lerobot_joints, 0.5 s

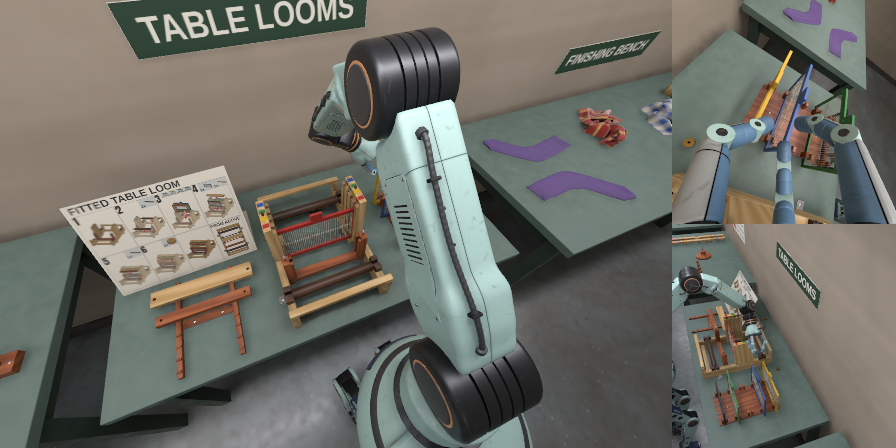R joints 10 35 92 -58 63 -144, 486 -283 256, -14 -76 -64, -99 17 1, 28, tips 0 -22 146, 19 11 146, -19 11 147. Torso joints 278. Base. Head -31 54. Camera 35 172 779, 50 -30 -81, -52 -86 0
{"j1.pos": 9.8, "j2.pos": 35.0, "j3.pos": 92.3, "j4.pos": -58.0, "j5.pos": 62.6, "j6.pos": -143.5, "grip.pos": 19, "thumb_x.pos": 0.0, "thumb_y.pos": -21.7, "thumb_z.pos": 146.4, "index_x.pos": 19.1, "index_y.pos": 11.1, "index_z.pos": 146.4, "middle_x.pos": -18.8, "middle_y.pos": 10.8, "middle_z.pos": 146.7, "t1.pos": 278.1, "forward.pos": 0.0, "left.pos": 0.0, "turn_left.pos": 0.0, "pan.pos": -31.2, "tilt.pos": 54.2}

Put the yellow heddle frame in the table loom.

{"j1.pos": 16.6, "j2.pos": 41.8, "j3.pos": 85.9, "j4.pos": -61.7, "j5.pos": 57.8, "j6.pos": -145.7, "grip.pos": 21, "thumb_x.pos": 0.0, "thumb_y.pos": -22.7, "thumb_z.pos": 146.4, "index_x.pos": 19.8, "index_y.pos": 11.3, "index_z.pos": 146.4, "middle_x.pos": -19.8, "middle_y.pos": 11.8, "middle_z.pos": 146.7, "t1.pos": 278.1, "forward.pos": 0.0, "left.pos": 0.0, "turn_left.pos": 0.0, "pan.pos": -31.2, "tilt.pos": 54.2}
